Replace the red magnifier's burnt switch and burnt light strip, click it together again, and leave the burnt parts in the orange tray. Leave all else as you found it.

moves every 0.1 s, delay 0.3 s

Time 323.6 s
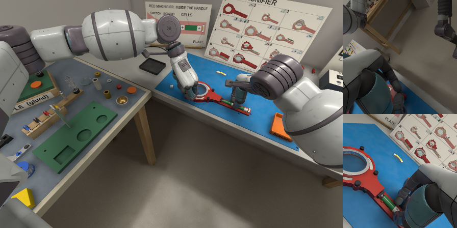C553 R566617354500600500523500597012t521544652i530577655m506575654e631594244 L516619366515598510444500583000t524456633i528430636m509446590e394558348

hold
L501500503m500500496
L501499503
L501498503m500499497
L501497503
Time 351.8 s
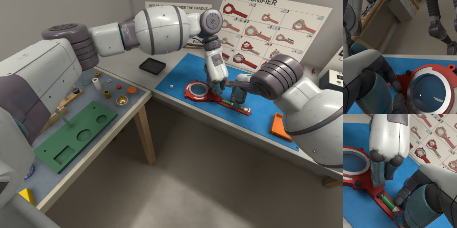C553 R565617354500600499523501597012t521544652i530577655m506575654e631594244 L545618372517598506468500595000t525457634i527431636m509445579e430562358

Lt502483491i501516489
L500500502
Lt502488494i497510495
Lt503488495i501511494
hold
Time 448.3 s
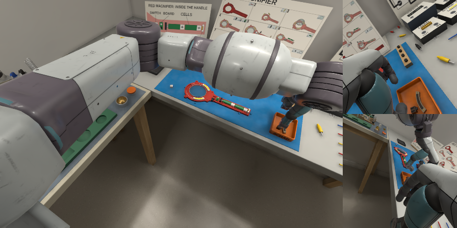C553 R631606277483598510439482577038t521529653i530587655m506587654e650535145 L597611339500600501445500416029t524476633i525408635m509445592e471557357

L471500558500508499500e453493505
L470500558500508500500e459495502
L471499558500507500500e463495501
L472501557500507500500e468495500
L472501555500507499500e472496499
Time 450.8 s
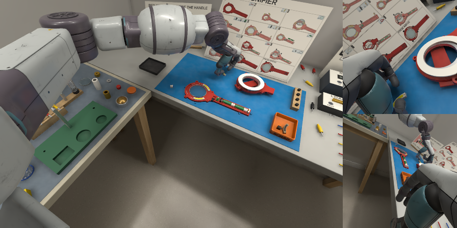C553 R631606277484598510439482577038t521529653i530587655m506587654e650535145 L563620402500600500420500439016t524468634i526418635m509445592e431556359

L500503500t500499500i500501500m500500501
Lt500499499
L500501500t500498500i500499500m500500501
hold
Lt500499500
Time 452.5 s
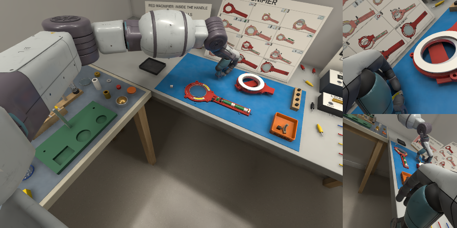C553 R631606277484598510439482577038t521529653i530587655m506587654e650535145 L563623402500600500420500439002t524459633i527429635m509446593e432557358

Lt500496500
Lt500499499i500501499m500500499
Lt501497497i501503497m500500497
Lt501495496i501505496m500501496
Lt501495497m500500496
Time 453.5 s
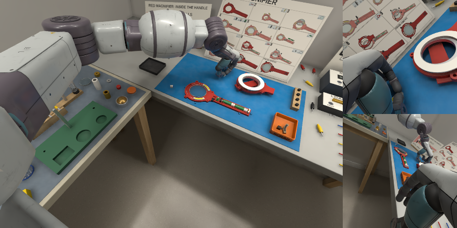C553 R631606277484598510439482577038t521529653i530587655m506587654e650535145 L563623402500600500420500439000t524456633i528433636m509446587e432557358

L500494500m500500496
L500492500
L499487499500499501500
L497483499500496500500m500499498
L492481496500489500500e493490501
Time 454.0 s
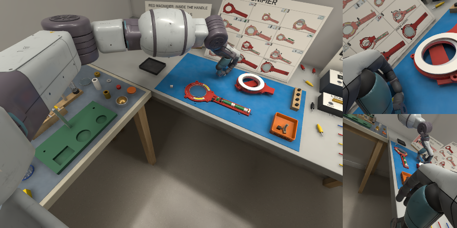C553 R631606277484598510439482577038t521529653i530587655m506587654e650535145 L563621402500600500420500439000t524456634i528433636m509446582e431556359

L485483493500481500500e489491500
L479487491500474500500e489495499
L476492489500469500500e492498499
L473497487500466501500e496501499
L472499487500465501500e501502500
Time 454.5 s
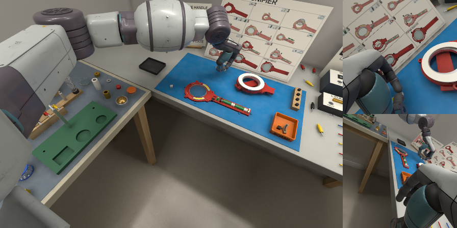C553 R631606277483598510439482577038t521529653i530587655m506587654e650535145 L560613401500600500431500427000t524456634i528433636m509445579e428553359

L473500487500464501500e506502501
L473501487500464501500
L472500487500464501500
L471500486500464501500e509508500
L470500486501465498500e504506499
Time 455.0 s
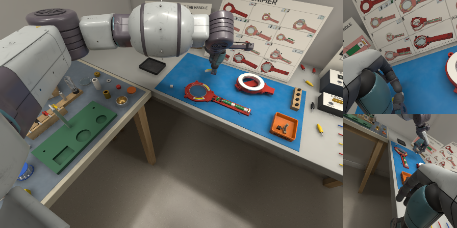C553 R631606277483598510439482577038t521529653i530587655m506587654e650535145 L544610393502600500494500400000t524456634i528433636m509445579e426554358

L470502485503467495500e496496500
L471503486506475491500e482485500
L474503488509484487500e470490496
L479505490509492486500e466501492
L485507492509498487500
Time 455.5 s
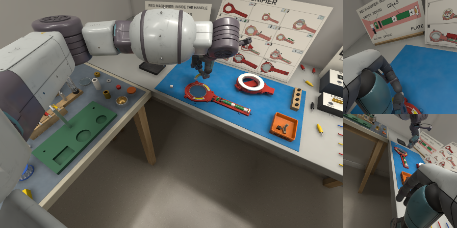C553 R631606277483598510439482577038t521529653i530587655m506587654e650535145 L528611386508599506554501416000t524456634i528433636m509445579e423554358

L492509495507500491500
L497510497503500496500
L499507499501500499500
L500503500
hold
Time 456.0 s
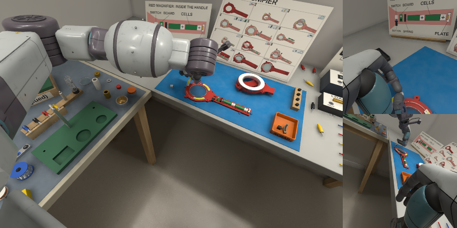C553 R631606277484598510439482577038t521529653i530587655m506587654e650535145 L521613383528593522562500422000t524456634i528433636m509445579e411556354

hold
L499504500497496496500
L498508500494493492500
L498508500495495494500
L499505501
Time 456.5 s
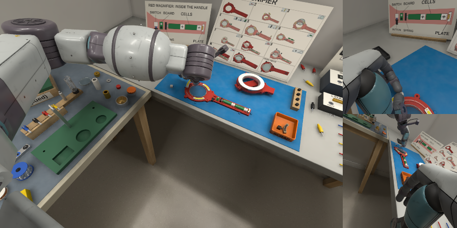C553 R631606277484598510439482577038t521529653i530587655m506587654e650535145 L521614383529593523562501422000t524456634i528433636m509445579e410557354

L499503500
L499502499
L498502499
L497502499
hold
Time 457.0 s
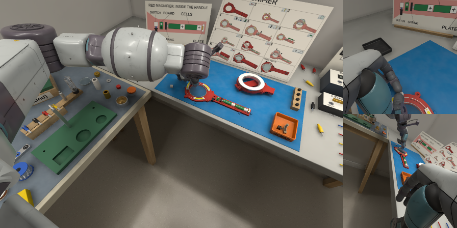C553 R631606277484598510439482577038t521529653i530587655m506587654e650535145 L520618382534592520567491426000t524456634i528433636m509445579e407560352

L499501499499500502500
L501502499496500505500e509495504
L503503500494500508500
L503504502492500510500
L503504502492500510500
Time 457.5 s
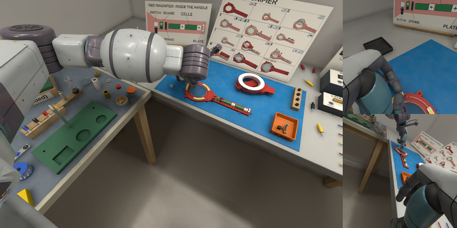C553 R631606277484598510439482577038t521529653i530587655m506587654e650535145 L519619382532593519567492426000t525456634i528433636m509445579e408559353

L502501501495500506500
L501500500
hold
hold
Lt500496498i501504497
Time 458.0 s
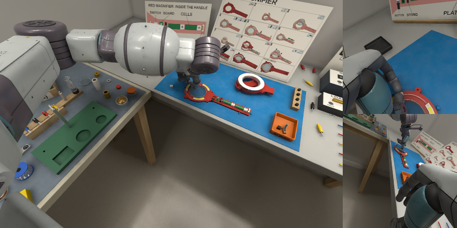C553 R631606277484598510439482577038t521529653i530587655m506587654e650535145 L520621382519598508568492427000t524456634i528433636m509445579e415558355

Lt500498499i500501499
Lt500501500i500499500
hold
Lt500502500i500499500
Lt500503500i499495500m500501504
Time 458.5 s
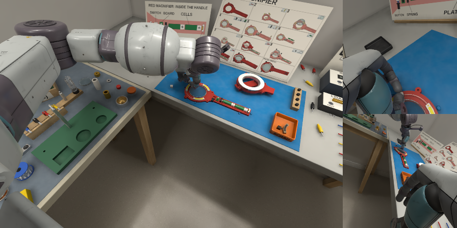C553 R631606277484598510439482577038t521529653i530587655m506587654e650535145 L520621382519598508568492427000t525456634i528433635m509445579e415558355

Lt500506500i499491500m500501508
Lt500508500i499489500m500502509
Lt500509501i499490500m500500508
Lt500505500m500500506
Lt500501500m500499504
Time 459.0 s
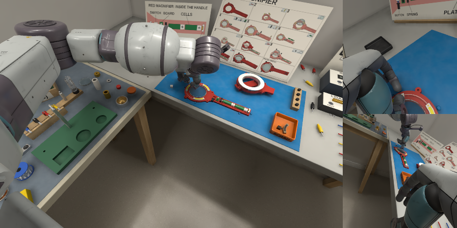C553 R631606277484598510439482577038t521529653i530587655m506587654e650535145 L520621382519598508568492427002t524460633i527428635m509446583e415558355

hold
L500499500
L500494500500500501500m500500501
L500489500499500502500
L501485501497501507500e513486506
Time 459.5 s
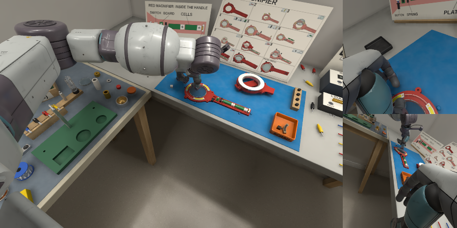C553 R631606277484598510439482577038t521529653i530587655m506587654e650535145 L520621382519598508568492427014t524466634i526418636m509446592e415558355

L502484502495503512500e521476509
L501487503496512512500e512470507
L496493503498522510500e493475502
L492498503499529505500e475484496
L490500503500532501500e464488491
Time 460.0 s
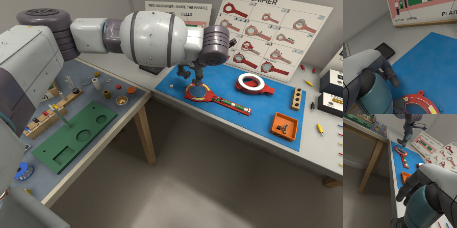C553 R631606277484598510439482577038t521529653i530587655m506587654e650535145 L520614382506600502563498422014t524466634i526418636m509446593e420549358

L490500503500534499500e455497486
L490502503500534499500
L491503504500534498500
L491502504501534497500
L490502503501534497500
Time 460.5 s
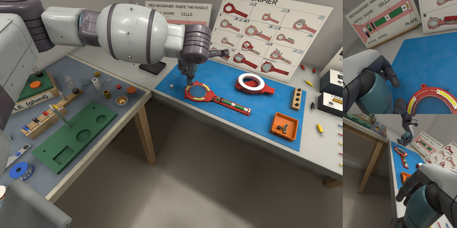C553 R631606277483598510439482577038t521529653i530587655m506587654e650535145 L515614384500600500509500400014t524466634i526418636m509446593e403544353

L490502503501534497500e461493479
L491502504501534497500
L491502504500534498500
L491503503500533498500
L491502504501531497500
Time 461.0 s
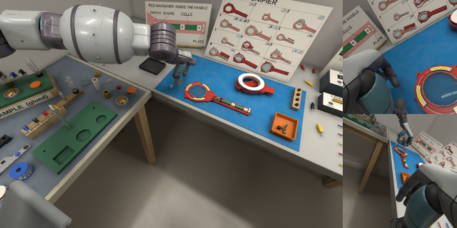C553 R631606277484598510439482577038t521529653i530587655m506587654e650535145 L511615386502600501453502412014t524466634i526418636m509446593e386543345

L491502504501528497500
L492501504500527498500e495493497
L493501504500526499500
L494501504501524499500
L494502503501522499500
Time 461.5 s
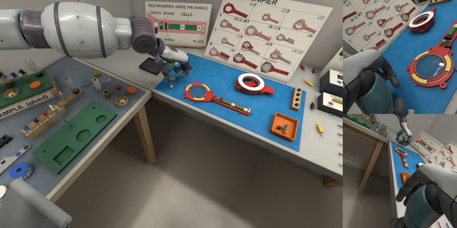C553 R631606277484598510439482577038t521529653i530587655m506587654e650535145 L506616387505600500410504457014t524466634i526418636m509446593e376539338

L495501503500519499500
L497501502500515499500
L498501501500511499500
L499500501500507500500
L499500500499504500500
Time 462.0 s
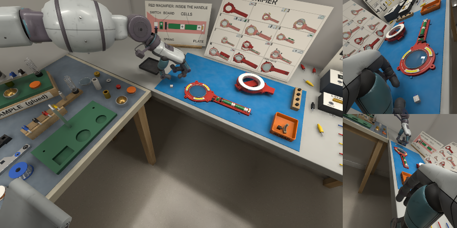C553 R631606277484598510439482577038t521529653i530587655m506587654e650535145 L504616389507600501401507492014t524466634i526418636m509446593e376540339

L500500500
L500500500500500500500
L500500500
hold
L500500499
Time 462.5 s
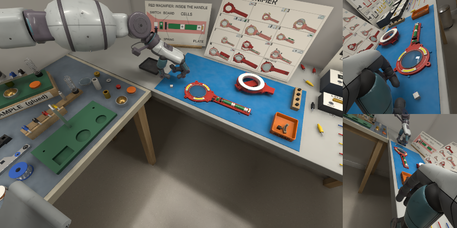C553 R631606277484598510439482577038t521529653i530587655m506587654e650535145 L503617389507600500400507501014t524466634i526418636m509446593e377542339

L500501495
L499502491
L499504489
L499505489
L500507491
L500509495e500499500
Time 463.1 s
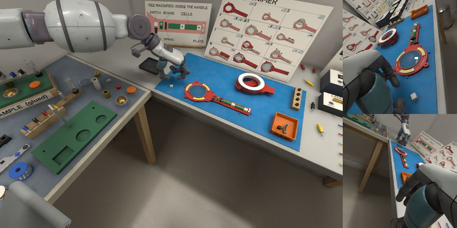C553 R631606277483598510439482577038t521529653i530587655m506587654e650535145 L503617387507600500400507501014t524466634i526418636m509446593e376542339

L500510498
L500508500
L500507500
L500505500
hold
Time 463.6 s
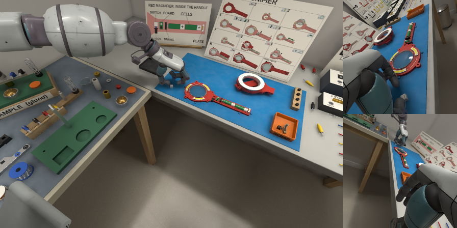C553 R631606277484598510439482577038t521529653i530587655m506587654e650535145 L503621383507600500400507501014t524466634i526418636m509446593e375543338

L499501500
hold
hold
Lt500499500i500501500
Lt500496500i500505500
Lt500495500
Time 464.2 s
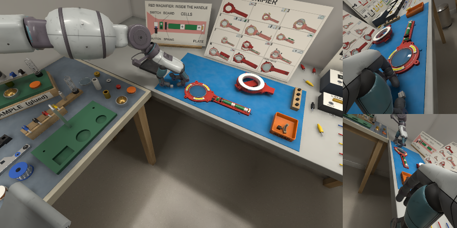C553 R631606277484598510439482577038t521529653i530587655m506587654e650535145 L503623383507600500400507501014t524466634i526418636m509446593e375543338

Li501505500
Li501505500
Li501505500
Lt499499500i500505500
Lt499497500i500505500
Lt500496500i500501500
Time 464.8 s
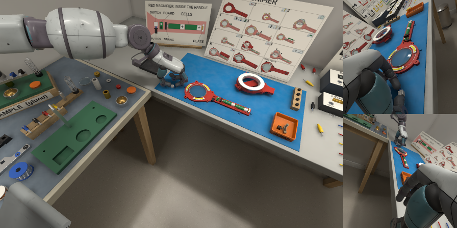C553 R631606277484598510439482577038t521529653i530587655m506587654e650535145 L503623383507600500400507501005t524461634i527425636m509446593e375543338

Lt501499499i501501499m500500499
Lt501497498i501503498m500500497
Li501505497m500501496
Lm500500496
Lt500495498i500505498m500500496
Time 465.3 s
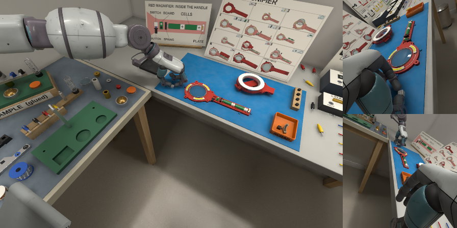C553 R631606277484598510439482577038t521529653i530587655m506587654e650535145 L503623383507600500400507501002t524459633i528429635m509446592e375543338

Lm500500496
Lm500500496
Lm500500496
L500496500500501500500t501495498i501505498m500500496
L500491500m500500496
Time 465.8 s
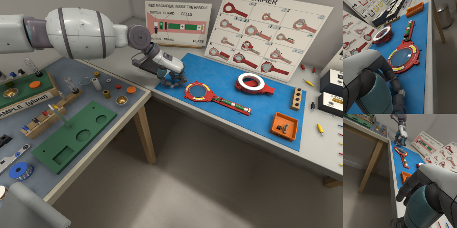C553 R631606277484598510439482577038t521529653i530587655m506587654e650535145 L503623383507600500400507501000t524458633i527431635m509446586e375543338

L500488501500506501500m500500497
L499487501500513501500
L498490501500519501500t501494498m500499498
L498494502500524501500e515501510
L498497502499528501500e522502514
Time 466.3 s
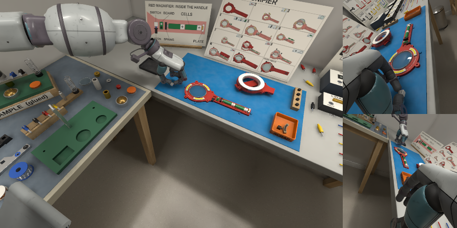C553 R631606277484598510439482577038t521529653i530587655m506587654e650535145 L502619383507600500401507511000t524458633i527431635m509446580e377543339

L497498503499531501500
L497501502499531501500
L498501502499530501500
L498502502499527501500e529502515
L498504502499523501500
